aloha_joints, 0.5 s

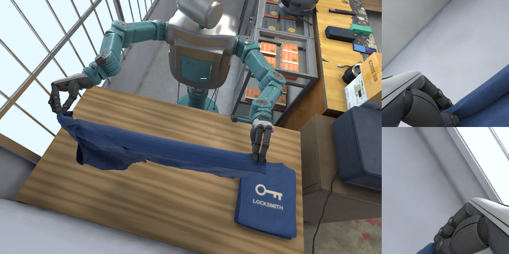R joints 131 21 -108 46 40 -51 145, 818 -290 535, 96 21 -18, 25 -95 17, 0, tips 11 39 125, 21 46 124, 1 51 125. L joints 108 34 -69 57 -24 -21 95, 813 303 535, 98 1 -18, -18 0 -98, 2, tips 17 -35 125, 22 -52 126, 7 -51 126. Torso joints 228. Base. Camera 1051 152 1045, -48 -9 -87, -24 97 4
[1.876, 0.594, -1.212, 0.996, -0.423, -0.361, 1.665, 0.02, 0.017, -0.035, 0.125, 0.022, -0.052, 0.126, 0.007, -0.051, 0.126, 2.279, 0.361, -1.880, 0.807, 0.696, -0.882, 2.533, 0.00, 0.011, 0.039, 0.125, 0.021, 0.046, 0.124, 0.001, 0.051, 0.125, 0.228, 0.000, 0.000, 0.000]

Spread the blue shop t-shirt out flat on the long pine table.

[1.877, 0.602, -1.212, 1.010, -0.421, -0.368, 1.663, 0.00, 0.021, -0.076, 0.102, 0.018, -0.023, 0.110, 0.005, -0.037, 0.118, 2.286, 0.369, -1.881, 0.825, 0.690, -0.891, 2.542, 0.00, 0.020, 0.081, 0.102, 0.017, 0.022, 0.110, 0.005, 0.040, 0.118, 0.228, 0.124, -0.021, 0.006]
